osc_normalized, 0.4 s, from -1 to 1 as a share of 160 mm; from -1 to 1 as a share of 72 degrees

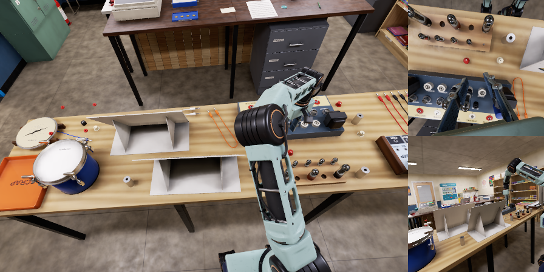R 537 -195 181, 2 -2 -100, -29 96 -2, 45. Base. Camera 28 195 945, 57 -3 -82, -13 -99 -6

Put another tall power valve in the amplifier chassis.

[-0.544, 0.112, -0.110, 0.002, -0.001, 0.066, 0.35, 0.000, 0.000, 0.000]
